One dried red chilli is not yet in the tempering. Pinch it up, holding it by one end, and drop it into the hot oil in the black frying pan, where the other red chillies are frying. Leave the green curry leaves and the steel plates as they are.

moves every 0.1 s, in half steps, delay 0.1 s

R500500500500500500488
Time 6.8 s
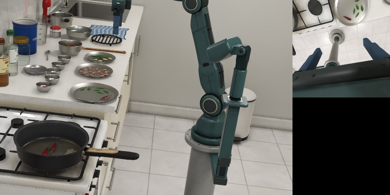C523 R484627712500600500506500600110

R499510504500494500500
R498528511500484500476
R495552521500472500500
R494574530500464500467
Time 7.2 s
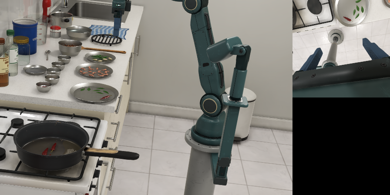C523 R484630714500600500499500600096

R491592535500458500500
R493608539500456500488
R491616539500456500500
R492618537500458500488
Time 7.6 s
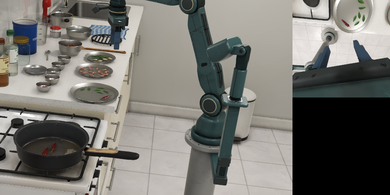C523 R482649721500600500471500596062

R493618532500456500500
R493616528503456501488
R495622527501456502500
R496618523501458502500
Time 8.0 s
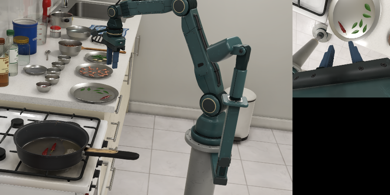C523 R481672727500600500444500583038

R497612520500458500500
R496594512502458499500
R496572508500462500500
R499548503500470500500
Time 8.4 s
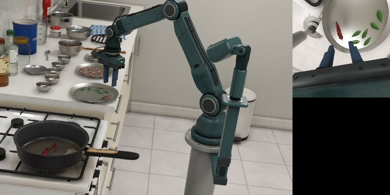C523 R480693730500600500423500564038

R499528503500482500500
hold
hold
hold
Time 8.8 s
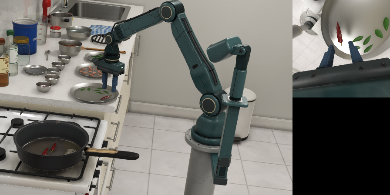C523 R480699731500600500416500555038

hold
R500500500500500500497
R500502500500500500496
R500506500
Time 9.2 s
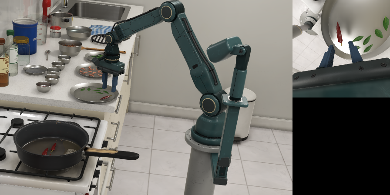C523 R480698731500600500416500555038

R502510499500500500497
R502512499
R500512500500500500497
R497512499
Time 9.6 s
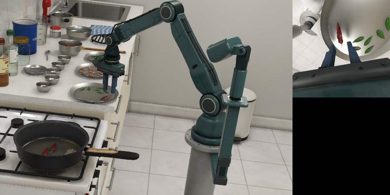C523 R480700731500600500416500555028

R499512498500500500497
R499512498
R500512500
R500512500
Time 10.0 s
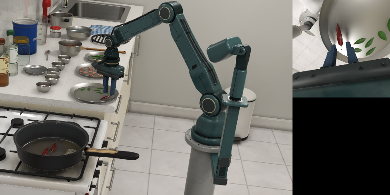C523 R480703731500600500416500555025

R500512500
R500512500
R500510500
R499508503
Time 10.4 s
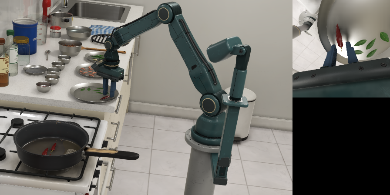C523 R480705731500600500416500555025

hold
R498504501
R500504500500502500497
R500500500500500500496
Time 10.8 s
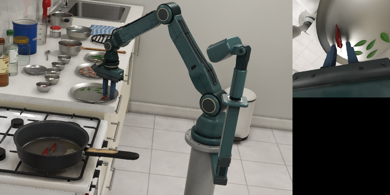C523 R480706731500600500416500555025

hold
hold
R500500500500500500497
hold
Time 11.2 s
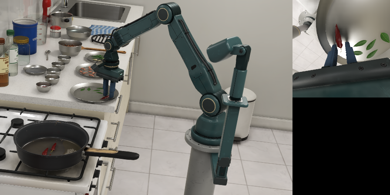C523 R480706731500600500416500555018

R500500500500500500497
hold
R500500500500500500497
hold
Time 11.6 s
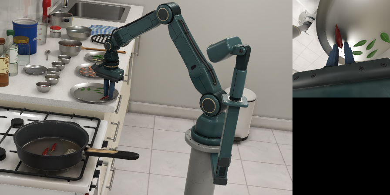C523 R480706731500600500416500555013

R500500500500500500497
R500492500
R499480498
R497462492
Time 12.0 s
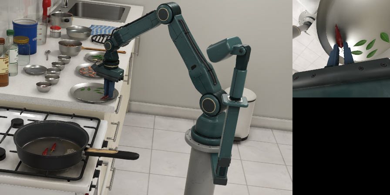C523 R480705731500600500416500555012

R496448482500498500500
R492438465500494500500
R486440443500492500500
R480446420500488500500
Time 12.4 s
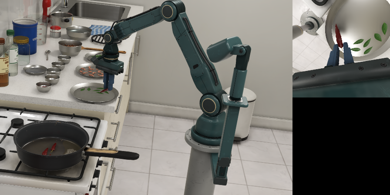C523 R478695726500600500415500553012

R475458403500484500500
R474472392500482500500
R474482386500482500500
R473488384499482498500
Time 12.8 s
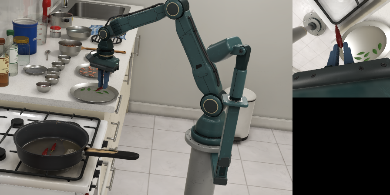C523 R473687707500600500410500544012

R473492384497482499500
R471496385498482501500
R472498387498482501500
R471498385500482500500
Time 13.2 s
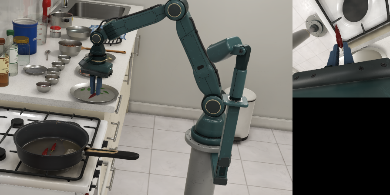C523 R468686684500600500405500532012

R471500385500484500500
R472502387500484500500
R472504387498484501500
R472506387498482501500
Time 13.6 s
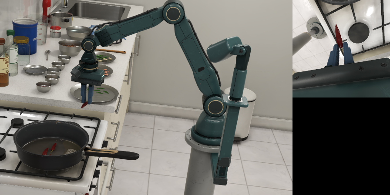C523 R462686662501600501402500521012

R471510385498484501500
R472516387500484500500
R471520385500484500500
R475530396500486500500
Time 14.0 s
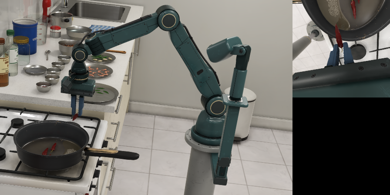C523 R456688639500600501400500510012

R477540408498488501500
R483550430498492501500
R487554454498494501500
R493550475
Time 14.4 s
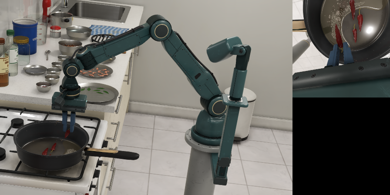C523 R452696622501600500400501503012

R496540489
R499524496
hold
hold
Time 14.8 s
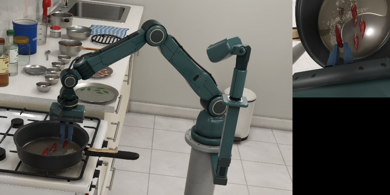C523 R451703620500600500400500502012

hold
R500498500500500500520
hold
R500500500
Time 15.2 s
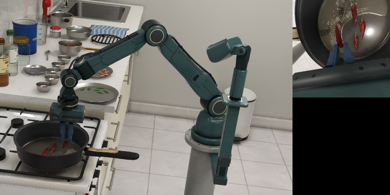C523 R451703620500600500400500502012

hold
hold
hold
R500496500500500500508
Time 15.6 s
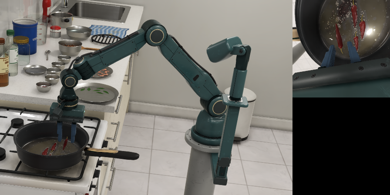C523 R451703620500600500400500502032

R502484499
R503466501500500500508
R510446503
R517432505500500500508
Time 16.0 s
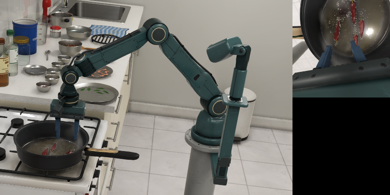C523 R452699620500600500400500502048

R529418509
R536416512500500500508
R546416515
R552422515500500500508
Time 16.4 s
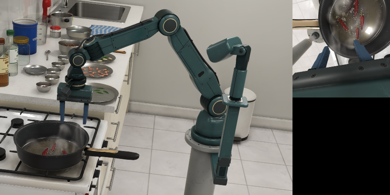C523 R457683622500600500400500502064

R555432516
R550444514502500499508
R541460513501500497500
R529476509
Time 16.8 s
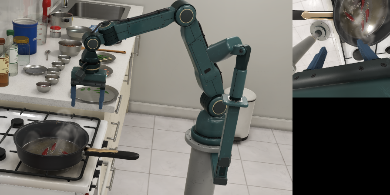C523 R468670625500600500400500502080

R515490505
hold
R500500500
hold
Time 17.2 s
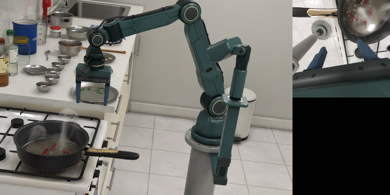C523 R470668626500600500400500502080

hold
hold
hold
hold
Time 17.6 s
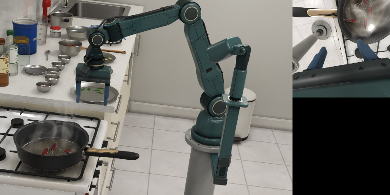C523 R470668626501600500400501502080

hold
hold
hold
hold
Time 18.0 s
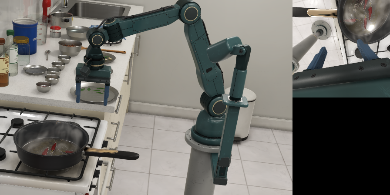C523 R470668626501600500400501502080

hold
hold
hold
hold
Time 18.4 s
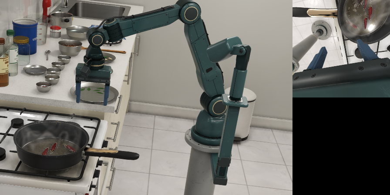C523 R470668626501600500400501502080

hold
hold
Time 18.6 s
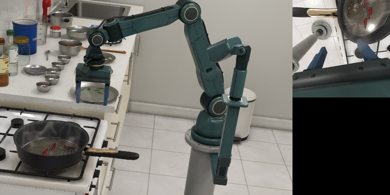C523 R470668626501600500400501502080

hold
hold
hold
hold
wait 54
done
